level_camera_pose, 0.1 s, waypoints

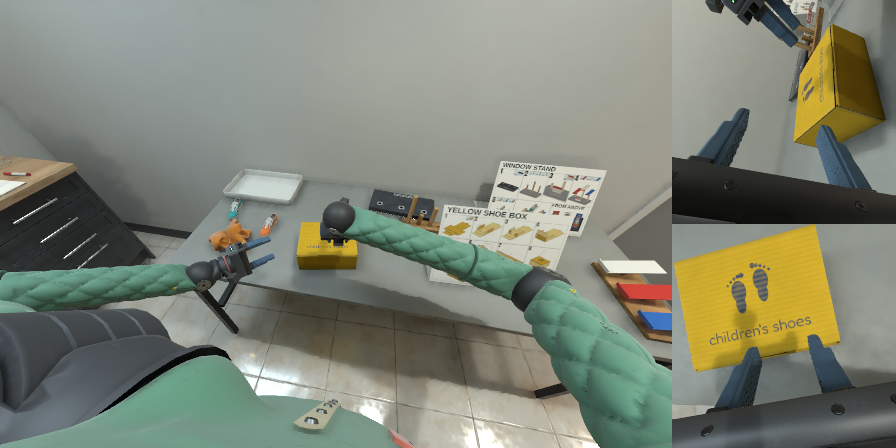R 8 596 521, 0 90 43, 100 0 1, 49. L -228 597 478, 82 8 57, -1 99 -13, 70. Base. Head 21 45. Camera 1576, 0 71 71, 100 0 0
R502649380500590543600500501049 L443649370582508557499599487070 B500500500 E500500

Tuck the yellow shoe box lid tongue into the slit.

R514641377500590543600500500070 L442647369582507557500599487070 E499500
